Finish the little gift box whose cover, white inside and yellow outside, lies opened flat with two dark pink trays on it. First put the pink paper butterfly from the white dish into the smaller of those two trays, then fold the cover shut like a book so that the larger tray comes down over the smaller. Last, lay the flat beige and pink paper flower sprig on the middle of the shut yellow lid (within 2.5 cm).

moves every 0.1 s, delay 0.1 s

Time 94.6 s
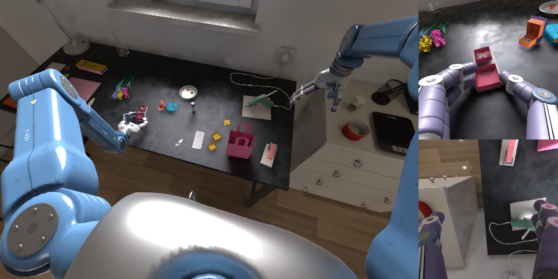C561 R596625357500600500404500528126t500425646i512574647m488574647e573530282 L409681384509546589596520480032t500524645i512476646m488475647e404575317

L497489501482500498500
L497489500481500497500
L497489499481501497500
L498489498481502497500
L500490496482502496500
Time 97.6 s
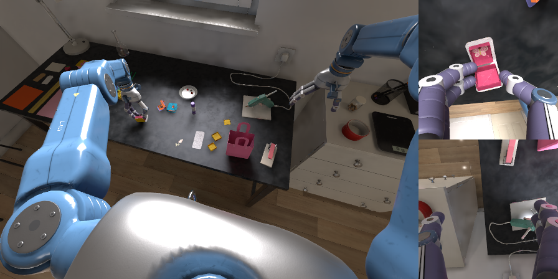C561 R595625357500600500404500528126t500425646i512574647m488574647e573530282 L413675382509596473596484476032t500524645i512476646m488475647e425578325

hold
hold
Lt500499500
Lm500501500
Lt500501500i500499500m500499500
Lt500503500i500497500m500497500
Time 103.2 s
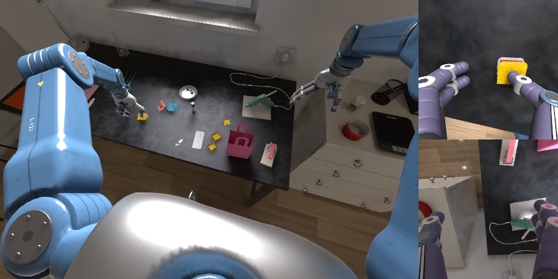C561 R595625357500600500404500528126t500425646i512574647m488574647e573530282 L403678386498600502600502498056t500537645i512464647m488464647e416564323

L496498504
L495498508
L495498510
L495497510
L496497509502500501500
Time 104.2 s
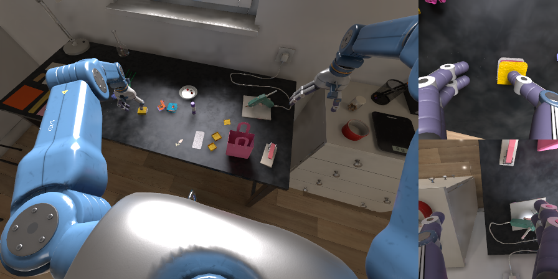C561 R595625357500600500404500528126t500425646i512574647m488574647e573530282 L401678397497600507600503498056t500537645i512464647m488464647e421574325

hold
hold
L498490493
L498482493
L497473494
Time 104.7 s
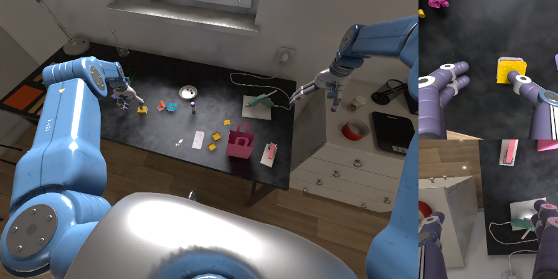C561 R596625357500600500404500528126t500425646i512574647m488574647e574530282 L401676398497600508600503498056t500537646i512464647m488464647e420573324

L497468494t500500499
L497469494
L497476494
L497486494
L498494494
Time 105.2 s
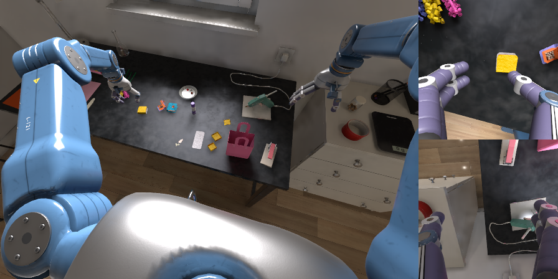C561 R595625357500600500404500528126t500425646i512574647m488574647e573530282 L400664398496600508600504498056t500537645i512464647m488464647e417561323

hold
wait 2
Lt500505502i500495501m500494501
Lt500516504i500484503m500483503
Lt500527502i500470501m500470501
Lt500529499i500470499m500470499
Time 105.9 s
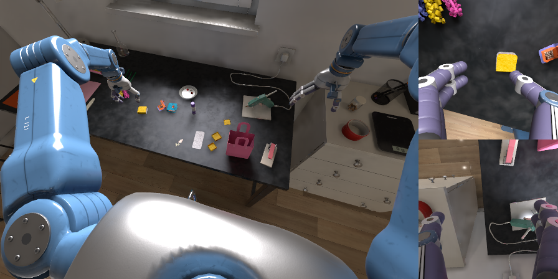C561 R596625357500600500404500528126t500425646i512574647m488574647e573530282 L401663398496600508600504498068t500543647i512458648m488458648e417560322

Lt500522497i500481498m500481498
Li500488498m500489498
Lt500506498
Li500497499
L499497494t500496499i500506499m500505499
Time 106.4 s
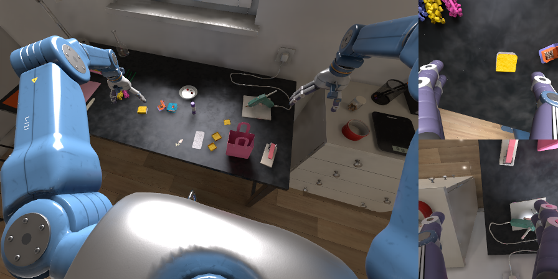C561 R596625357500600500404500528126t500425646i512574647m488574647e573530282 L401664398496600508600504498126t500573646i512427647m488428647e417560322

L504497489500501501500t500488500i500512500m500511500
L511497484500504501500t500488500i500511500m500511500
L518496478499506501500t500490500i500511500m500510500
L524495474499507500500t500493500i500511500m500510500
L529494471498508500500t500495500i500511500m500510500
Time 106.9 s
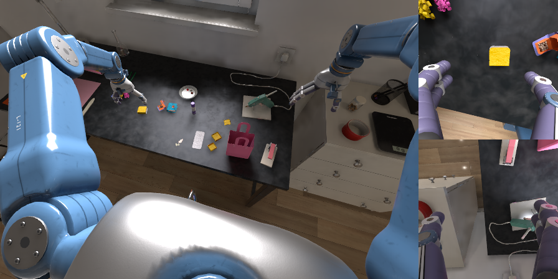C561 R596625357500600499404500528126t500425646i512574647m488574647e574530282 L406663393496600508600504492106t500562646i512439647m488439647e416554321

L532494468498510500500t500495500i500511500m500510500
L533495467498510500500t500494500i500511498m500510500
L533495467498510500500t500493500i500511494m500510496
L533495467497510500500t500492500i500512488m500511492
L533495468497510500500t500491499i500512486m500512486
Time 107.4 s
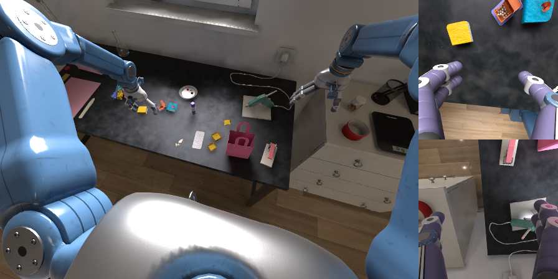C561 R596625357500600499404500528126t500425646i512574647m488574647e573530282 L425662379498600506597503474080t500553646i512457645m488455646e417542317

L534495467497510500500t500491495i500511490m500511487
L533495468498510500500t500491492i500510495m500510492
L533498467498510499500t500491488i500510498m500510496
L532503468498509499500t500489488i500506499m500509499
L531513470498507500500t500490491i500505499m500506499
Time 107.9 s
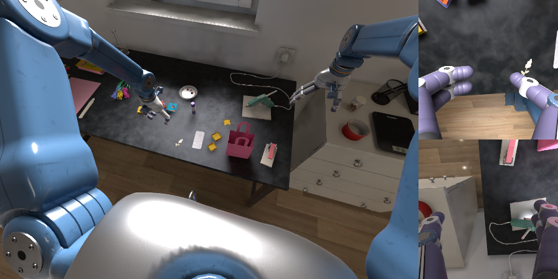C561 R595625357500600500404500528126t500425646i512574647m488574647e573530282 L444660364499600503590502456048t500538638i512474631m488472631e427533316

L527522474499505500500t500492496i500502500m500504500
L522528478499503499500t500494499
L515529483500502499500t500495500
L510527486t500495500
L506523488500500500500t500494499i500502499m500502499
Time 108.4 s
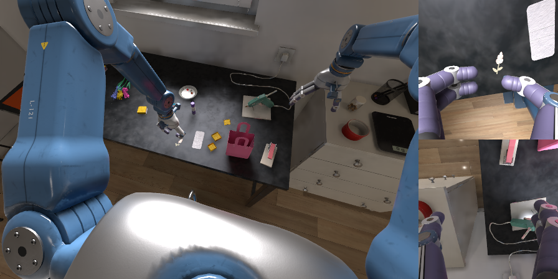C561 R595625357500600500404500528126t500425646i512574647m488574647e573530282 L459672352500600500585500448030t500526629i512479631m488479631e446537321

L504517490t500499500i500501500m500501500
L502512493t500499500m500499500
L499506495i500499500m500499500
hold
hold
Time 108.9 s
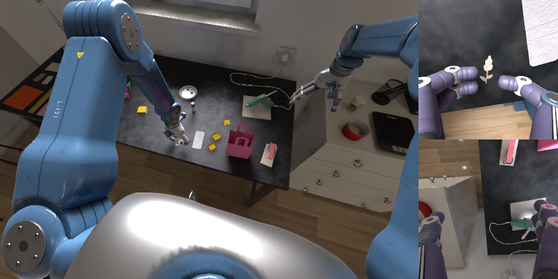C561 R595625357500600500404500528126t500425646i512574647m488574647e573530282 L463681349500600500585500448026t500522629i512479631m488479631e453544323

hold
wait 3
L496499498
hold
hold
hold
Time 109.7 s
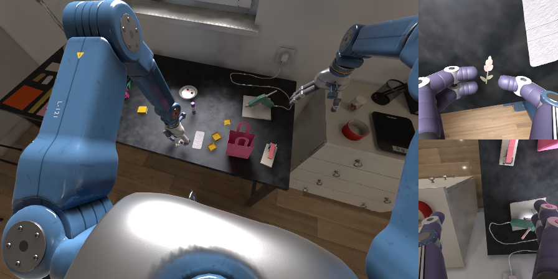C561 R596625357500600500404500528126t500425646i512574647m488574647e573530282 L463681349500600500585500448026t500522629i512479630m488479630e453544323

L496504497
L496510496
L496511496
L497508497
L497504497
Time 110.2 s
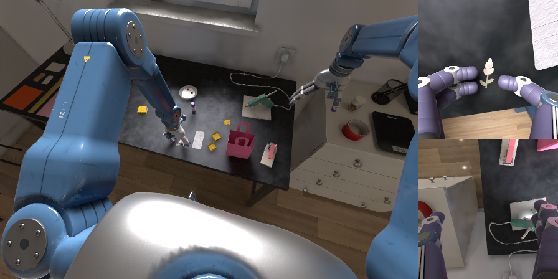C561 R596625357500600500404500528126t500425646i512574647m488574647e573530282 L463685349500600500585500448026t500522629i512479630m488479630e453547324

hold
hold
L496498497500499501500
hold
hold
hold
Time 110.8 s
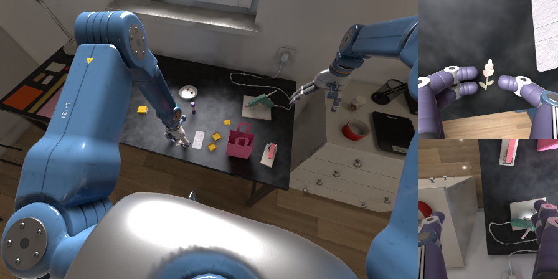C561 R596625357500600500404500528126t500425646i512574647m488574647e573530282 L463686349500600500586500448026t500522629i512479630m488479630e454548325

L497499498
hold
L496500497
L496500497
hold
hold
